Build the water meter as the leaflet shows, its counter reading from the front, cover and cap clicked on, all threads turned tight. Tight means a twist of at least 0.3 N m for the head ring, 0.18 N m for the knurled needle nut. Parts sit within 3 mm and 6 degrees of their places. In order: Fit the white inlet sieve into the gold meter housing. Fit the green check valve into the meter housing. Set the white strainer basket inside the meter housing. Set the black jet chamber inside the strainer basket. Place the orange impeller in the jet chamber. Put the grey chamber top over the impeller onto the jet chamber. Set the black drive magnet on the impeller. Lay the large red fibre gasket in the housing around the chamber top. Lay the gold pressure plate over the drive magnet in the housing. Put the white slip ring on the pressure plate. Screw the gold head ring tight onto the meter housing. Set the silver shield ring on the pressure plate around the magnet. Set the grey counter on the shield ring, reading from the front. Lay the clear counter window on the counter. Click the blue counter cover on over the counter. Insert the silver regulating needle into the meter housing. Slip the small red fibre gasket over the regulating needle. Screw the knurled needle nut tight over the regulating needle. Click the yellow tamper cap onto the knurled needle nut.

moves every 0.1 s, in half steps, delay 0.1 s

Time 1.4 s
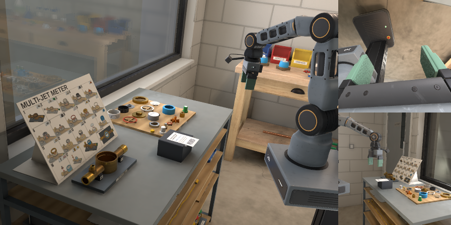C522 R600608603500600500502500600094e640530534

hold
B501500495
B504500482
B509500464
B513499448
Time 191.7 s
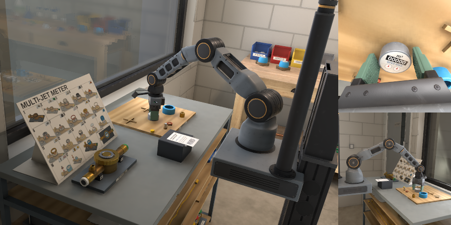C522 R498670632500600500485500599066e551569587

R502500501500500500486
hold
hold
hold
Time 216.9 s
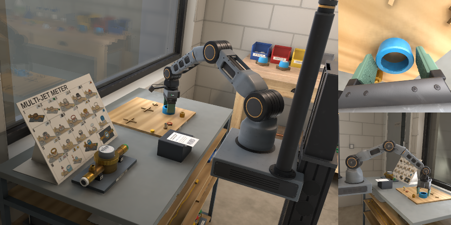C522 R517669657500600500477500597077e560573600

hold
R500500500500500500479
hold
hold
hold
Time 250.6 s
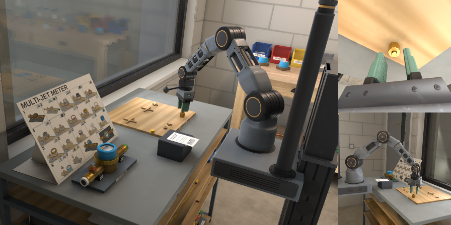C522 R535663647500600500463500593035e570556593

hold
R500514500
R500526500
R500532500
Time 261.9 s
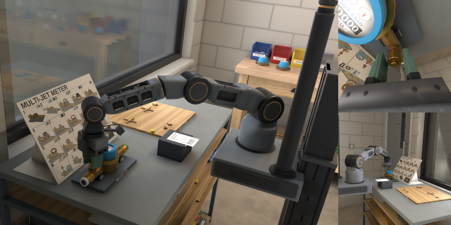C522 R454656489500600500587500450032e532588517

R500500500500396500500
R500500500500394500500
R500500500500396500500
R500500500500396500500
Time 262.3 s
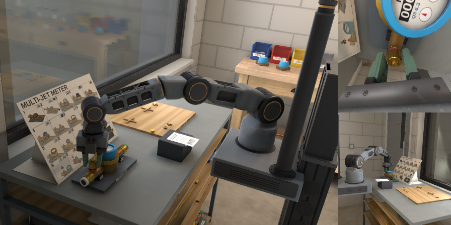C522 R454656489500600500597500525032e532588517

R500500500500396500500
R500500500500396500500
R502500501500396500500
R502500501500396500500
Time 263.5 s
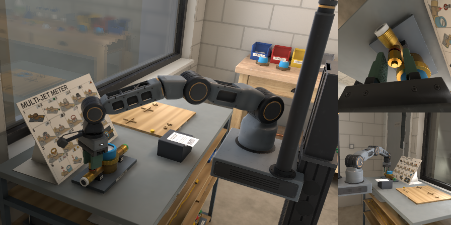C522 R454656489500600500417500555032e532588517

R500500500500396500500
R500500500500394500500
R500500500500394500500
R500500500500396500500
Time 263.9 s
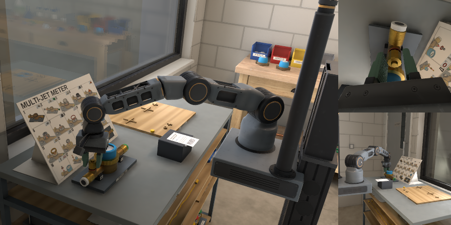C522 R454656489500600500402500481032e532589517

R500500500500396500500
R501500503500396500500
R501500503500396500500
R500498500500396500500
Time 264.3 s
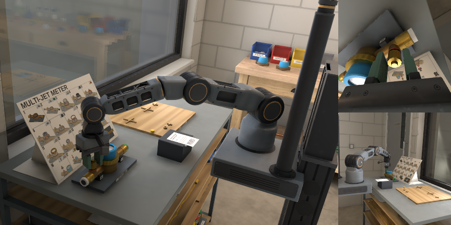C522 R454656489500600501442501419032e532588517

R500500500500394500500
R500500500500398500500
R500500500500430500500
R500500500500470500500
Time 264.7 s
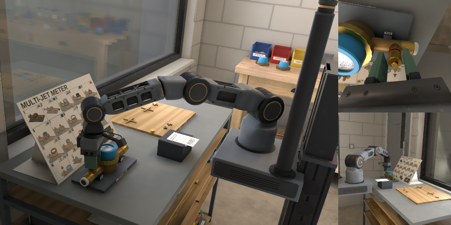C522 R454656489500600501508501400032e532589517

R500500500
R500500500500500500489
hold
hold
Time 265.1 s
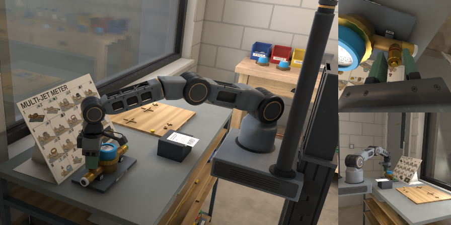C522 R454656489500600501509501400030e532589517

hold
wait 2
R500500500500504500495
R500500500500536500500
R500500500499576502500
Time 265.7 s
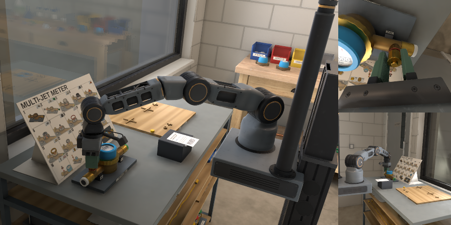C522 R454656489500600501505501400025e532589517

R500500500499598502500
R500500500500604500500
R500500500500604500500
R500500500500604500500
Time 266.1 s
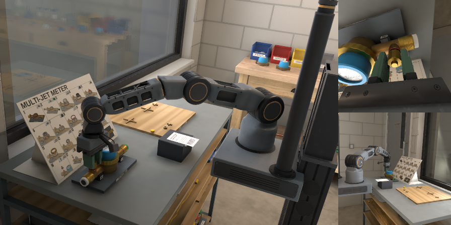C522 R454656489500600501438501421025e532588517

R500500500500604500500
R500500500500604500500
R500500500500604500500
R500500500500604500500
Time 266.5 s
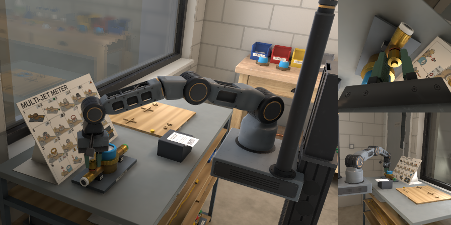C522 R454656489500600501400500495025e532588517

R500500500500606500500
R500500500500606500500
R500500500500604500500
R500500500500604500500
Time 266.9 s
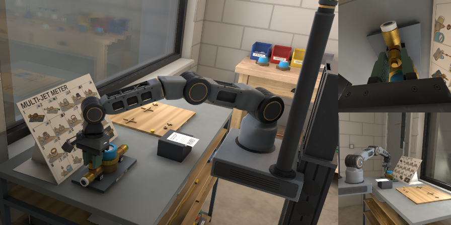C522 R454656489500600500419500559025e532588517

R500500500500604500500
R498500499500604500500
R498500499500606500500
R500500500502606501500
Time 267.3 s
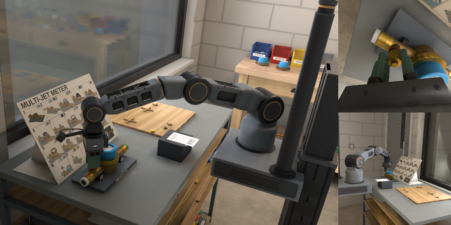C522 R454656489501600500482500598025e532589517

R500500500502604501500
R500500500500604500500
R500500500500604500500
R499500502500604500500
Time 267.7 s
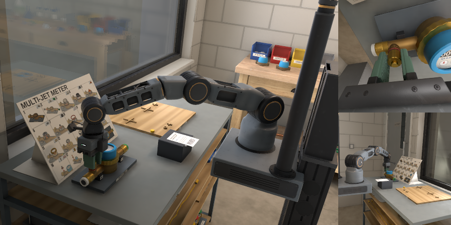C522 R454657489500600500563500577025e532588517

R499500502500606500500
R499500502500606500500
R500500500500604500500
R500500500500604500500
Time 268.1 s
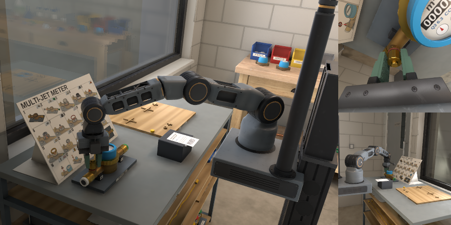C522 R454657489500600500598500521025e532588517

R500500500500604500500
R500500500500604500500
R500500500500604500500
R500500500500602500500
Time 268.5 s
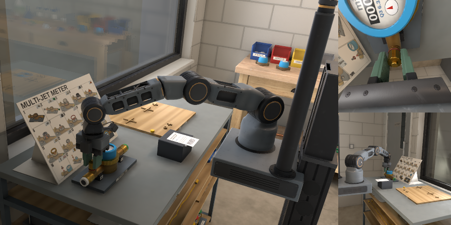C522 R454657489500600500585500447025e532588517

R500500500500570500500
R500500500500530500500
hold
hold
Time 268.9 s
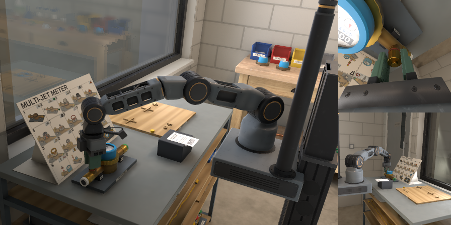C522 R454657489500600500557500418025e532588517

R500500500500500500510
R500500500500500500507
hold
hold
R500500500500496500500
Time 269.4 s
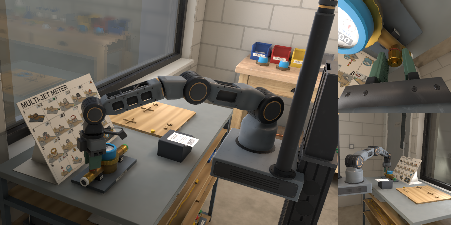C522 R454657489500600500556500417032e532588517

R499500502500464500500
R501500503500426500500
R502500501500402500500
R500498500500396500500
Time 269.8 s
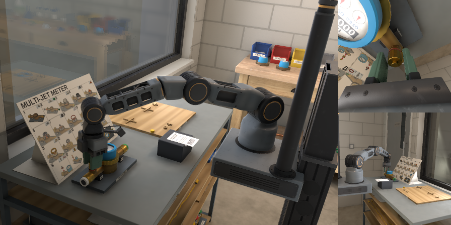C522 R454657489500600500582500443032e532588517

R500498500500396500500
R500500500500396500500
R500500500500396500500
R500500500500396500500
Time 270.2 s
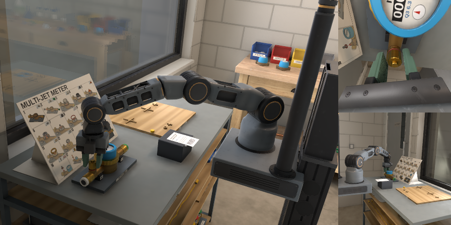C522 R454657489500600500599500516032e532588517

R500500500500396500500
R500500500500396500500
R500500500500396500500
R500500500500396500500
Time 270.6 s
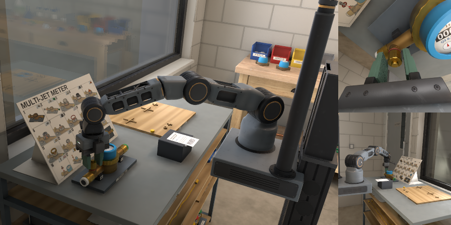C522 R454657489500600500560500580032e532588517

R500500500500394500500
R500500500500394500500
R502500501500396500500
R502500501500396500500
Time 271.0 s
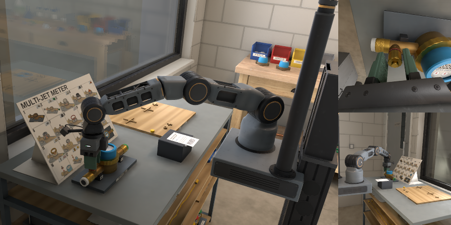C522 R454657489500600500487500599032e532588517

R500498500500396500500
R500500500500396500500
R500500500500396500500
R500500500500396500500
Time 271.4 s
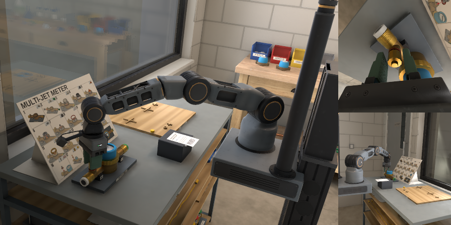C522 R454657489500600500422500563032e532588517

R500500500500396500500
R500500500500396500500
R499500502500394500500
R499500502500396500500
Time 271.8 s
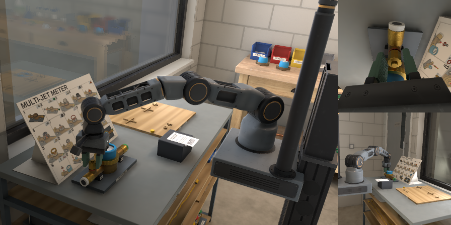C522 R454657489500600500400500492032e532589517

R500500500500396500500
R500500500500396500500
R500500500500396500500
R500500500500396500500
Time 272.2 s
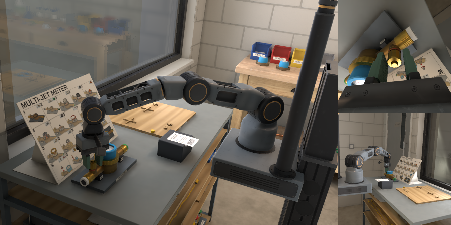C522 R454657489500600501434501425032e532589517

R500498500500394500500
R500498500500398500500
R500500500500430500500
hold
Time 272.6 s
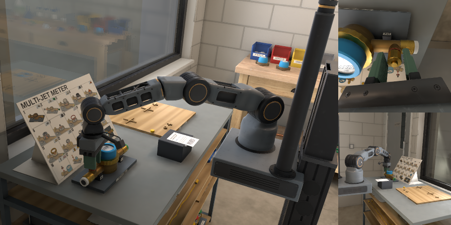C522 R454657489500600501502501400032e532589517

R500500500500494500500
R500500500500500500489
hold
hold
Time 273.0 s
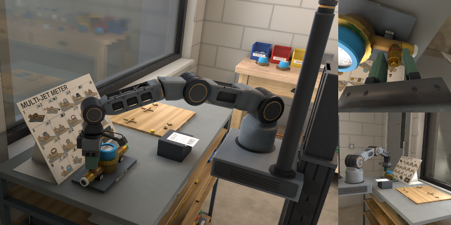C522 R454657489500600501508501400032e532589517

hold
hold
hold
R500498500499502502495
R500498500499534502500
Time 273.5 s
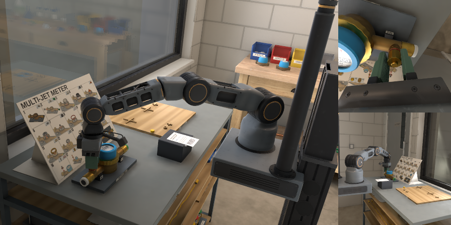C522 R454657489500600501507501400025e532589517

R500498500500576500500
R500498500498600499500
R500498500500604500500
R500498500500604500500
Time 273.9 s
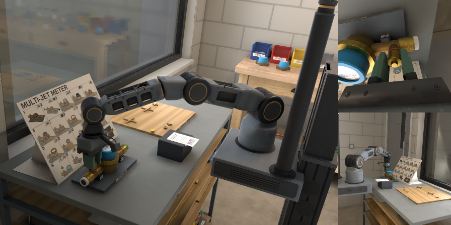C522 R454657489500600501438501421025e532589517

R500498500500604500500
R500498500500604500500
R500498500500604500500
R500498500500604500500
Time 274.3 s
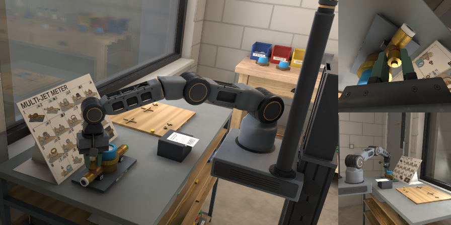C522 R454657489500600500403500477025e532589517

R500498500500604500500
R500498500500606500500
R498498499500606500500
R498498499500604500500
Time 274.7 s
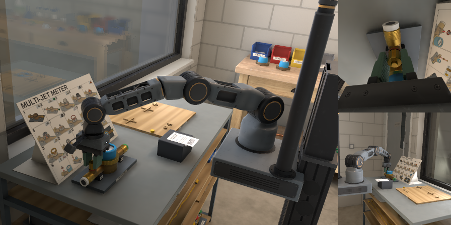C522 R454657489500600500419500559025e532588517

R498498499500604500500
R498500499500604500500
R498500499502604501500
R498500499502604501500
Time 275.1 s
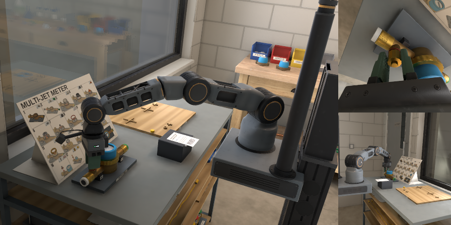C522 R454657489501600501482499598025e532589517

R498500499500606500500
R498500499499606502500
R497500501499604502500
R497500501500604500500
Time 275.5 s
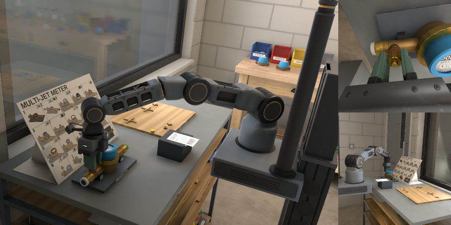C522 R454657489500600500556499583025e532588517

R499500502500604500500
R499500502500606500500
R499500502502606501500
R499500502502604501500
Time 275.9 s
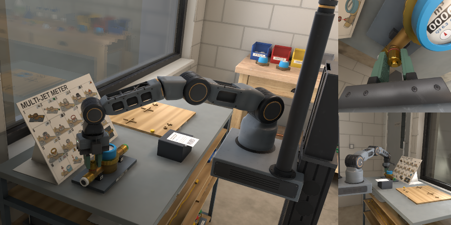C522 R454657489500600501598500521025e532589517

R499500502500604500500
R500500500500604500500
R500500500500604500500
R500500500500604500500
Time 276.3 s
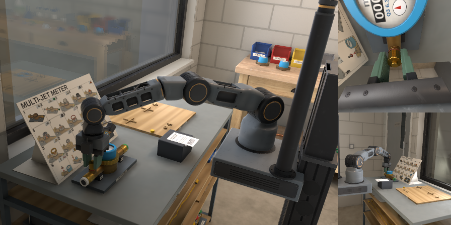C522 R454657489500600500590500456025e532589517

R499500502500602500500
R499500502500570500500
R500500500500530500500
hold
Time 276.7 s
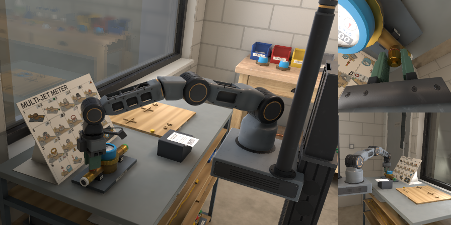C522 R454657489500600500557500418025e532589517

hold
R500500500500500500510
R500500500500500500507
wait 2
R500500500500496500500
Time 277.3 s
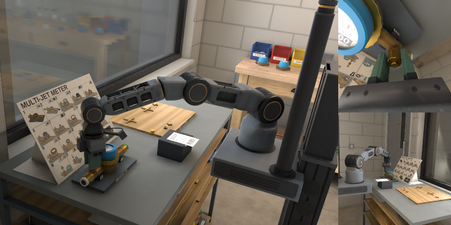C522 R454657489500600500556500417032e532589517

R502498501500464500500
R502498501500422500500
R500500500500398500500
R500500500500392500500
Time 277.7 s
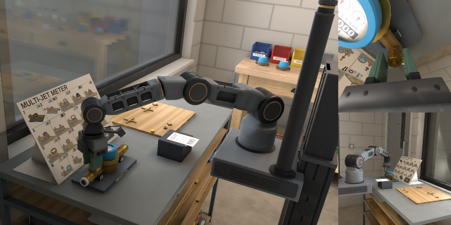C522 R454657489500600500583500444032e532589517

R500500500500392500500
R499500502500392500500
R499500502500392500500
R500500500500392500500
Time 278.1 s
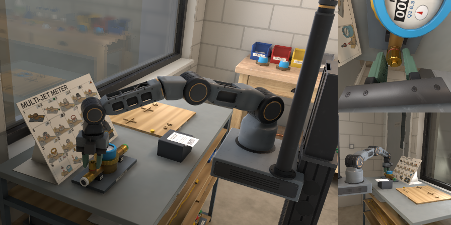C522 R454657489500600501598500520032e532589517

R500498500500392500500
R500500500500392500500
R500500500500390500500
R502500501500390500500
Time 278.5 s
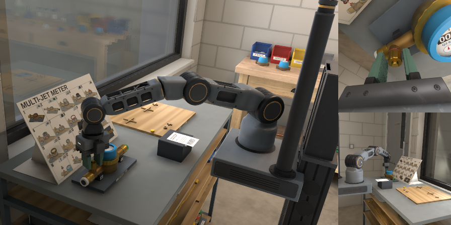C522 R454657489500600501555500584032e532588517

R502500501500392500500
R500500500500392500500
R500500500501392498500
R500500500501392498500
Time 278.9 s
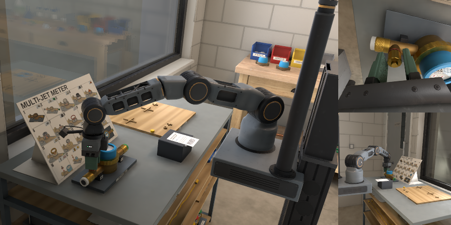C522 R454657489500600501469499595032e532588517

R500500500500392500500
R500500500500392500500
R500498500500390500500
R500500500500390500500
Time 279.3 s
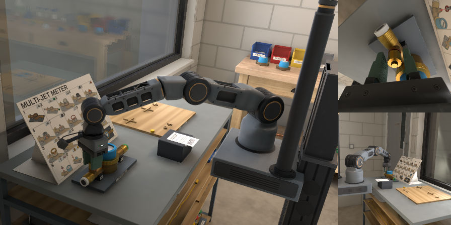C522 R454657489500600501415500553032e532589517

R500500500500392500500
R500500500500392500500
R500500500500392500500
R500500500500392500500
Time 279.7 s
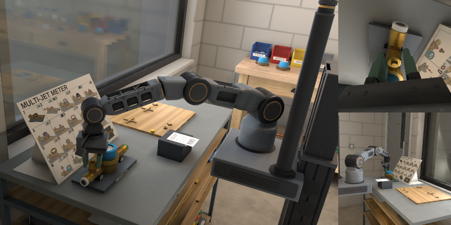C522 R454657489500600501403500476032e532589517

R500500500500392500500
R500500500500392500500
R502500501500390500500
R502498501500394500500
